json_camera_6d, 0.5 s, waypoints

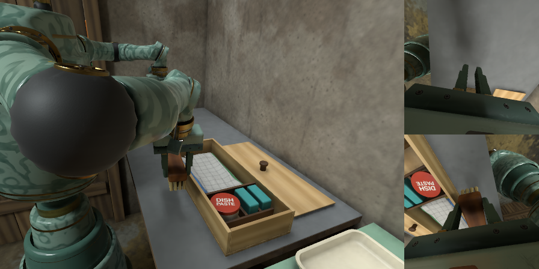R -64 90 581, -8 84 53, -97 6 -24, 45. L -185 -147 1040, -3 92 39, 92 -13 37, 16. Base. Camera 1263, 3 -92 -39
{"right": {"position": [-0.064, 0.090, 0.581], "rotation": [0.233, 0.536, -0.811, -0.969, 0.061, -0.238], "gripper": 0.045}, "left": {"position": [-0.185, -0.147, 1.040], "rotation": [-0.387, -0.367, 0.846, 0.922, -0.128, 0.366], "gripper": 0.016}, "base": [0.000, 0.000, 0.000]}

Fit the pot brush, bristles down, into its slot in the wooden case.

{"right": {"position": [-0.008, 0.091, 0.540], "rotation": [-0.299, 0.463, -0.835, -0.954, -0.173, 0.246], "gripper": 0.037}, "left": {"position": [-0.184, -0.147, 1.040], "rotation": [-0.387, -0.367, 0.846, 0.922, -0.128, 0.366], "gripper": 0.016}, "base": [0.000, 0.000, 0.000]}
